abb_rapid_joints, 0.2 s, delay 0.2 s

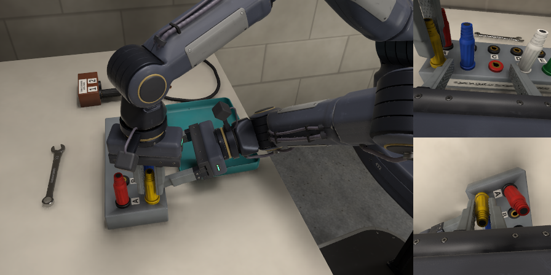R joints -9 59 -6 54 -16 70 -52, 637 -154 80, 0 0 -100, 90 -44 0, 21. L joints -29 85 23 75 33 -65 127, 598 -226 54, 94 -21 -27, -21 -98 0, 90. Torso joints 483. Camera 731 289 585, -31 -69 -66, -92 39 2
T_ROB_R: MoveAbsJ [-9.2,59.5,-5.6,53.7,-16.1,69.7,-51.7], vmax, fine, tool0;
T_ROB_R: g_MoveTo 20.6;
T_ROB_L: MoveAbsJ [-28.9,85.5,23.3,75.0,32.6,-65.0,127.4], vmax, fine, tool0;
T_ROB_L: g_MoveTo 90.0;
Set_torso [482.8];

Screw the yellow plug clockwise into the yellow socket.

T_ROB_R: MoveAbsJ [-13.1,60.2,-15.0,53.6,-7.6,68.8,-6.5], vmax, fine, tool0;
T_ROB_R: g_MoveTo 0.0;
T_ROB_L: MoveAbsJ [-28.7,85.7,23.4,75.0,33.4,-64.2,126.9], vmax, fine, tool0;
